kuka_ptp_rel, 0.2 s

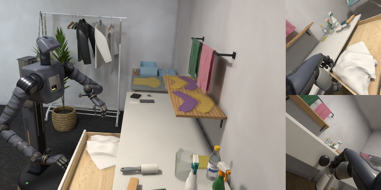R joints -26 25 3 90 5 26 18, 450 -370 21, 78 8 -62, 62 6 78, 0, tips 13 41 124, 22 48 124, 4 50 125, -13 51 122, -28 53 109. L joints 43 34 -60 131 19 -87 56, 470 34 226, 14 -5 -99, -94 29 -15, 60, tips 15 -9 125, 21 -84 126, 4 -84 125, -12 -85 121, -27 -87 109. Torso joints 669. Base. Camera 1241 -1496 1042, -25 90 -35, 95 29 6

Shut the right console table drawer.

R: PTP_REL {A1 3.51, A2 -0.37, A3 -1.35, A4 -1.31, A5 -0.36, A6 -1.86, A7 -0.13}
R: SET_index({index_x 0.1, index_y 0.9, index_z 0.9})
L: PTP_REL {A1 0.02, A2 -0.05, A3 -0.03, A4 0.06, A5 -0.05, A6 -0.10, A7 0.03}
L: GRIP(59.9)
